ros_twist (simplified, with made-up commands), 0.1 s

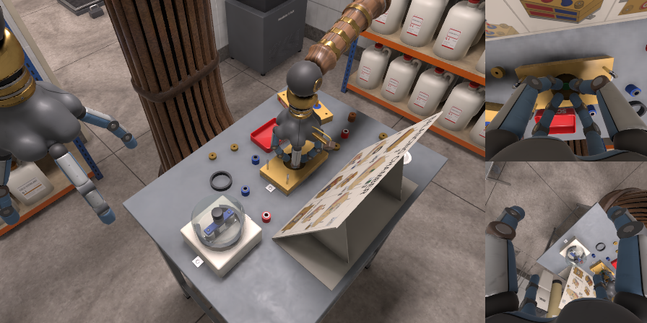R 412 -627 373, 0 0 -100, 10 99 0, 195, tips 0 -110 179, 109 0 179, 0 109 179, -109 0 179. L 552 -129 53, 0 0 -100, 54 -84 0, 24, tips 0 22 179, 23 0 178, 0 -22 178, -23 1 179. Base. Camera 868 -687 816, -43 46 -78, 76 65 -5

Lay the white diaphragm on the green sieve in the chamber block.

right_twist: {linear: {x: 0.000, y: 0.000, z: 0.000}, angular: {x: 0.00, y: 0.00, z: 0.00}}
right_gripper: {position: 0.195}
right_thumb: {thumb_x: 0.000, thumb_y: 0.000, thumb_z: 0.000}
right_index: {index_x: 0.000, index_y: 0.000, index_z: 0.000}
right_middle: {middle_x: 0.000, middle_y: 0.000, middle_z: 0.000}
right_ring: {ring_x: 0.000, ring_y: 0.000, ring_z: 0.000}
left_twist: {linear: {x: -0.001, y: -0.004, z: 0.028}, angular: {x: 0.00, y: 0.00, z: 0.00}}
left_gripper: {position: 0.024}
left_thumb: {thumb_x: 0.000, thumb_y: 0.000, thumb_z: 0.000}
left_index: {index_x: 0.000, index_y: 0.000, index_z: 0.000}
left_middle: {middle_x: 0.000, middle_y: 0.000, middle_z: 0.000}
left_ring: {ring_x: 0.015, ring_y: 0.000, ring_z: -0.002}
cmd_vel: {linear: {x: 0.000, y: 0.000}, angular: {z: 0.00}}
